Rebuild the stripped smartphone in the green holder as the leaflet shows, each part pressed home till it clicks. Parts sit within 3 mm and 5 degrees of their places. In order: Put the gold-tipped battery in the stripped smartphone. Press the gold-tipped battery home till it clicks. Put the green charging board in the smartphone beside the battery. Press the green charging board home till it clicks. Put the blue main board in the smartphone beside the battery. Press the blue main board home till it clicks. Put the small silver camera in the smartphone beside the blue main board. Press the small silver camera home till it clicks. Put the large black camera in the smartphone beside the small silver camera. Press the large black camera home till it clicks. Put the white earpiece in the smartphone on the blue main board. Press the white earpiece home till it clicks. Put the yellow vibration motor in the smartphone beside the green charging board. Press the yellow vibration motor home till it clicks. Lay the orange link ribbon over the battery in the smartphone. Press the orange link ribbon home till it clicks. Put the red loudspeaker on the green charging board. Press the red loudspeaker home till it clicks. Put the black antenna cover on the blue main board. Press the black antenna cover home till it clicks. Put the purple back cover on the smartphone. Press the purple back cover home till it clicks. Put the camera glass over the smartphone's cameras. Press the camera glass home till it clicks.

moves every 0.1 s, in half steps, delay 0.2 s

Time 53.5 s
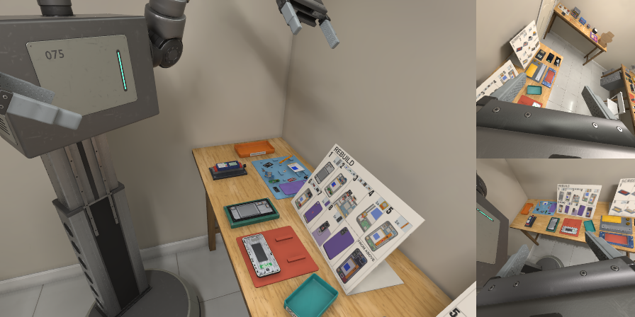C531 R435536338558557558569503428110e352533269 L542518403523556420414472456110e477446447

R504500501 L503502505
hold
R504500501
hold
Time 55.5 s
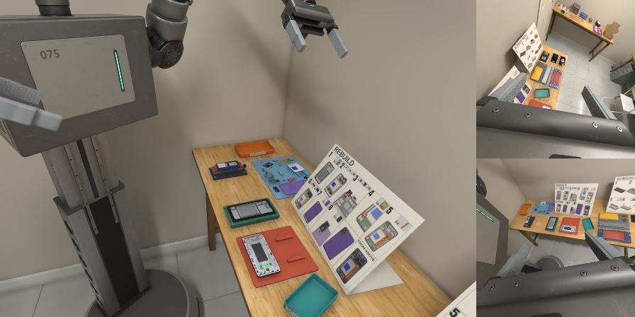C531 R433536337559557556567503426110e349533271 L550527404529557423409491459110e484450441

L569586553530508453500e561556462
L570594564539510449500e566566459
L570600576546512446500e566574457
L566602585555516444500e566582459
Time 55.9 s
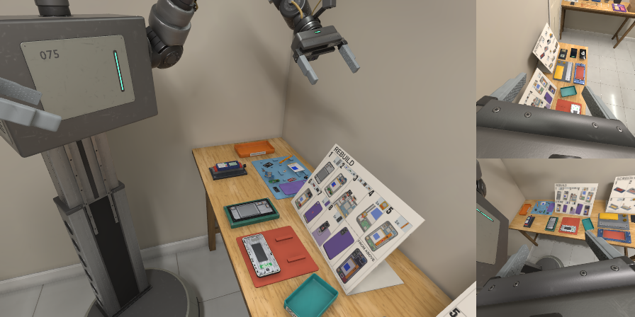C531 R433536337559557556567503426110e349533271 L563543414543561433410526465110e496461434

L560600594562518446500e563590460
L554596603569522445500e559594461
L547590610576526448500e556602465
L538584612580530451500e551606470
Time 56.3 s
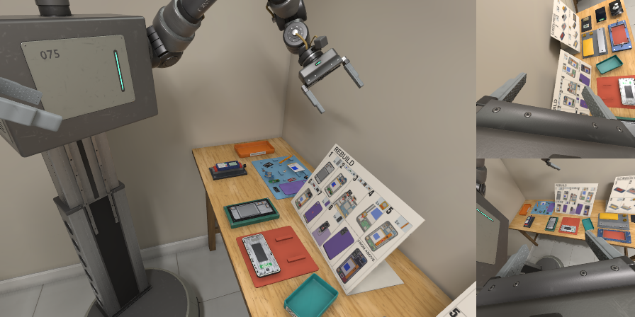C531 R433536337559557556567503426110e348533271 L575563432560565453425566495110e509478426

L532572611583532454500e545608471
L526564610586534459500e539608478
L521552606587534463500e532606482
L513540597584534468500e525600487
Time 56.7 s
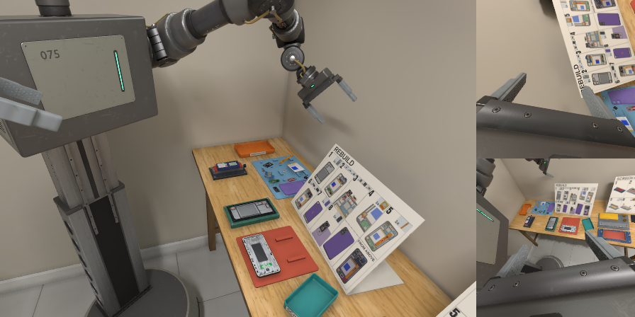C531 R433536337559557556567503426110e349533271 L581578454573564475452573550110e519499422

L508532589583534472500e520600490
L506524579578534477500e514594493
L505518566571530482500e513582497
L503512556564528485500e506570499
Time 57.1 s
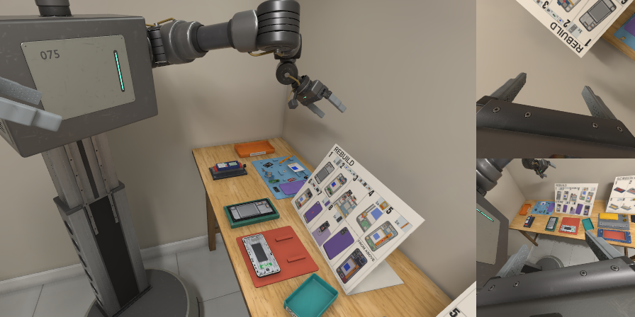C531 R433536337559557556567503426110e349533271 L584585471580559492480539590110e523518420

L501508545556524487500e504562499
L499506536545520489500e504556503
L499504526534514493500
L498502518524510495500
